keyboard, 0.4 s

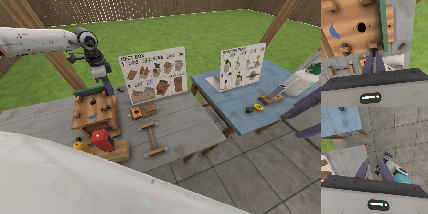R 340 236 132, 0 100 0, 2 0 -100, 40. L -269 408 428, 0 100 0, -34 0 94, 11. Base. Head 17 52. Camera 564, 0 78 62, 100 0 0

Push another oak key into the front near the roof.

L> a10 s3 x11
